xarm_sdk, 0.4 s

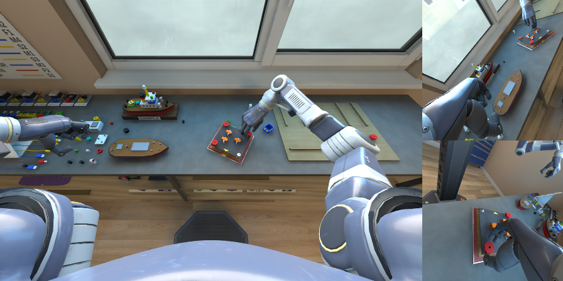R 517 -186 59, 0 0 -100, -49 87 0, 33, tips 15 23 125, 24 71 125, 6 71 125, -10 40 66, -21 39 60. L 344 420 232, 0 -1 -100, -88 48 0, 21, tips 17 -22 107, 17 -72 108, 6 -43 74, -10 -40 66, -21 -39 60. Base. Head 0 57. Camera 103 1 632, 54 0 -84, 0 -100 0
right.set_servo_cartesian([517.2, -185.9, 59.1, -180.0, -0.1, -150.4])
right.set_gripper_position(295)
right.move_thumb(15.1, 22.7, 124.6)
right.move_index(23.6, 70.9, 125.0)
right.move_middle(6.1, 71.1, 125.0)
right.move_ring(-9.8, 40.4, 65.9)
right.move_little(-21.2, 38.8, 59.8)
left.set_servo_cartesian([344.4, 420.1, 231.9, -179.9, -0.3, -118.9])
left.set_gripper_position(182)
left.move_thumb(17.0, -22.2, 106.6)
left.move_index(16.7, -72.0, 107.5)
left.move_middle(6.1, -43.4, 74.2)
left.move_ring(-9.7, -40.2, 66.3)
left.move_little(-21.4, -39.1, 59.7)
base.move(0.0, 0.0, 0.0)
head.move(0.0, 57.3)

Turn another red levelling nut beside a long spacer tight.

right.set_servo_cartesian([517.0, -184.9, 54.4, -179.6, 0.0, -130.9])
right.set_gripper_position(203)
right.move_thumb(15.1, 28.7, 124.6)
right.move_index(23.6, 65.6, 125.1)
right.move_middle(6.1, 65.4, 125.0)
right.move_little(-20.8, 38.6, 60.0)
left.set_servo_cartesian([344.4, 421.0, 231.8, -179.9, -0.3, -118.9])
left.set_gripper_position(183)
left.move_thumb(17.3, -22.5, 106.7)
left.move_index(16.7, -72.1, 107.6)
left.move_middle(6.1, -43.2, 74.7)
left.move_ring(-9.8, -40.5, 66.7)
left.move_little(-21.1, -38.4, 58.9)
